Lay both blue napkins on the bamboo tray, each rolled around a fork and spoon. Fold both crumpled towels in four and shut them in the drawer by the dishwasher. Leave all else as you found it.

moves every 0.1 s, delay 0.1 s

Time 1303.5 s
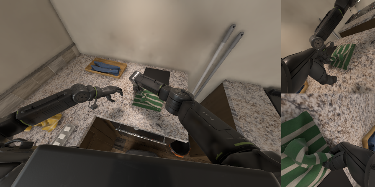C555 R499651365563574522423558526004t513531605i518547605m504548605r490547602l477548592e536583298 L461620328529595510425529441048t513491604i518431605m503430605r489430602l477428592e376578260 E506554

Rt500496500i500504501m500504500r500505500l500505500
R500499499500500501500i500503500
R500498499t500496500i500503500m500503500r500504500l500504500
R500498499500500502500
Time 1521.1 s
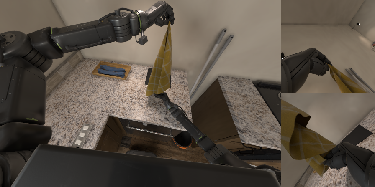C555 R524640348405487528528500596000t513537604i519542606m505540604r490539602l476540592e580618249 L526535360574554539452584475000t511451597i518457604m502456604r490459602l477457592e413538310 E506554

hold
hold
hold
hold
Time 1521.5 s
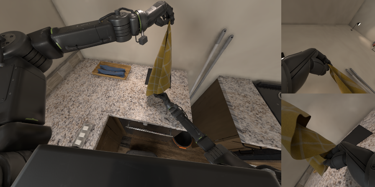C555 R524640348405487528528500596000t513537604i519542606m505540604r490539602l476540592e580618249 L526535360574554539452584475000t511451597i518457604m502456604r490459602l477457592e413538310 E506554

hold
hold
hold
hold
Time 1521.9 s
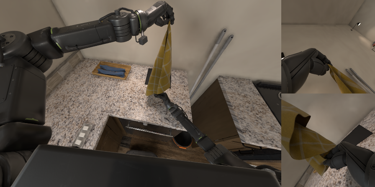C555 R524640348405487528528500596000t513537604i519543606m505540604r490539602l476540592e580618249 L526535360574554539452584475000t511451597i518457604m502456604r490459602l477457592e413538310 E506554

hold
hold
hold
hold
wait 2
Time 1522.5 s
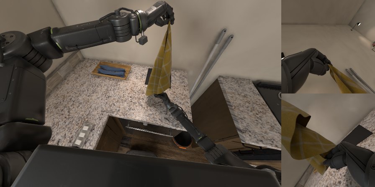C555 R524640348405487528528500596000t513537604i519542606m505539604r490539602l476540592e580618249 L526535360574554539452584475000t511451597i518457604m502456604r490459602l477457592e413538310 E506554

hold
hold
hold
hold
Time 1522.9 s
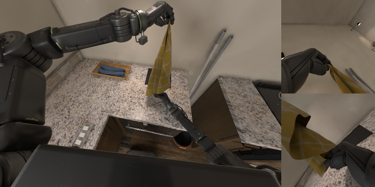C555 R524640348405487528528500596000t513537604i519543606m505539604r490539602l476540592e580618249 L526535360574554539452584475000t511451597i518457604m502456604r490459602l477457592e413538310 E506554

hold
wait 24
R504498495501501497500 L496499500500499500500
R508496491501502494500 L491500501499497501500
R514494484502503490500 L485500503499496501500
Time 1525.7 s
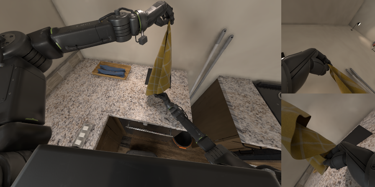C555 R525640348405488528528500596000t514537604i519543606m505539604r490539602l476540592e580618249 L525535360574554540452584474000t511451597i518457604m502456604r490459602l477457592e413538310 E506554

R518491480502503488500 L480501504499494502500
R520489477502504486500 L478502505499494502500
R521486477503504485500 L477503506498493502500
R521486478503504485500 L478504506498494501500
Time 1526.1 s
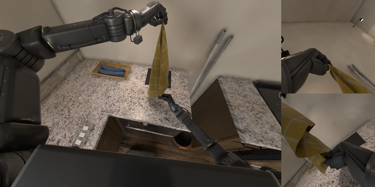C555 R531638342405501532532494595000t514537604i519543606m505539604r490539602l476540592e587616241 L519535362571556543453583470000t511451597i518457604m502456604r490459602l477457592e409537308 E506554

R521484479503504485500 L478505505498493502500
R520484480503504485500 L478507505498493502500
R519483481503504485500 L478507504498493502500
R518483481503504485500 L478508503498494502500
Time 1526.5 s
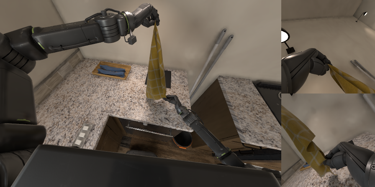C555 R538633336409517537535485593000t514537604i519543606m505539604r490539602l476540592e595612232 L512537365566558547454581465000t511451597i518457604m502456604r490459602l477457592e404536305 E506554

R518482482503504485500 L479508502498494502500
R517482484503504485500 L480509502499494502500
R517481485503504485500 L481510502499493501500
R517481487502505485500 L481511501498493501500
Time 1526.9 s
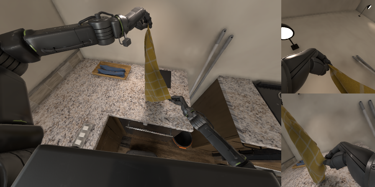C555 R545628330415532542536476590000t514538604i519543606m505539604r490539602l476540592e601607225 L505541366561560551455580460000t511451597i518457604m502455604r490459602l477457592e400536302 E506554

R517480487502505484500 L481511501498493502500e489501492
R516479488503504484500 L482512499498494502500e490500492
R516479489503504485500 L482512499498494502500e491502493
R515478491503504485500 L483512498498493502500e491502493
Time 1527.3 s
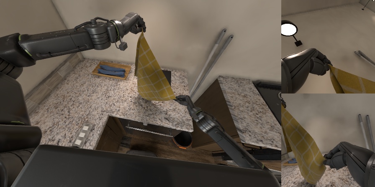C555 R551622327425546547535467588000t514538604i519543606m505539604r490539602l476540592e606601219 L498545367557562554457578455000t511451597i518457604m502455604r490459602l477457592e397537300 E506554

R515478493503504485500e517476496 L483513498498493502500e491504493
R515478494503504485500 L483513498498493502500e491504493
R515478495503504485500 L483514497498494502500e491505493
R515477495502505485500 L483514497499494502500e492504493
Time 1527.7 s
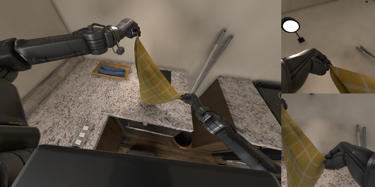C555 R556615325436556552533458585000t514538604i519543606m505539604r490539602l476540592e612593217 L493549367551565557459576450000t511451597i518457604m502455604r490459602l477457592e393539297 E506554

R515477496502505484500 L484515496499493502500
R514476497502505484500 L484515495498493501500
R514476499503504484500 L485516494498493501500
R513475500503504485500 L485516494498494501500
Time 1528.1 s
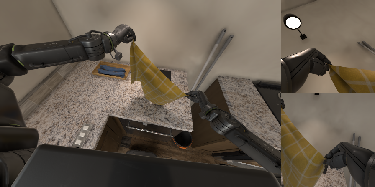C555 R562608324450565557529451582000t514538604i519543606m505539604r490539602l476540592e617584217 L487554366545567559462574445000t511450597i518457604m502455604r490459602l477457592e390540295 E506554

R513475501503504485500 L486517493498494502500
R512475502503505485500 L486517493498493502500
R512474504503505484500 L487518492498493502500
R512473505502505484500e511467516 L488518491498493502500
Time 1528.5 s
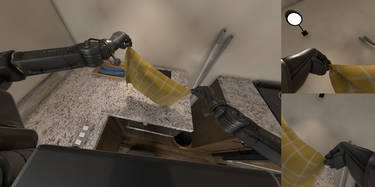C555 R567600325465571561524444579000t514538604i519544606m505539604r490539602l476540592e621574219 L482560364540569561464573441000t511450597i518457604m502455604r490459602l477457592e388543293 E506554

R511473506502504484500e510466517 L489519491498494502500
R510472507502504484500e507473516 L490519490499494502500
R509472508503504485500e505481513 L491520490498494502500
R508472508503505485500e503487514 L492520489498493501500
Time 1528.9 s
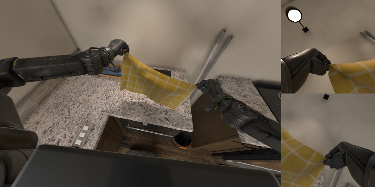C555 R571591328482575564517438577000t514538604i519544606m505539604r490539602l476540592e625564224 L479567362534571562467571437000t511450597i518457604m502455604r490459602l477457592e386546291 E506554

R507472508503505485500 L493520489498493501500
R506473508503505485500 L494520489499494501500
R505476508502504487500 L495518490499495502500
R504481506502503490500 L496514491499496502500
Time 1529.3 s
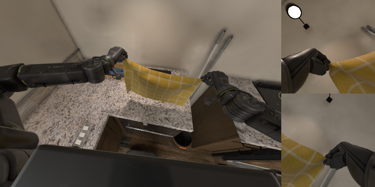C555 R574582331498574567510433574000t514538604i519544606m505539604r490539602l476540592e625562229 L476574358528572563471569434000t511450597i518457604m502455604r490459602l477457592e386549290 E506554

R502486504501502492500 L498510493499497501500
R501492502 L499506495
hold
hold
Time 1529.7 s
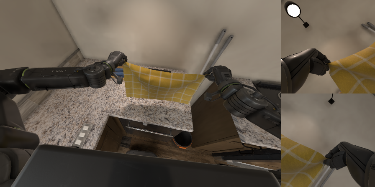C555 R575578333506573568506432573000t514538604i519544606m505539604r490539602l476540592e625565231 L476578357525573563472568432000t511450597i518457604m502455604r490459602l477457592e386551291 E506554

hold
hold
hold
hold
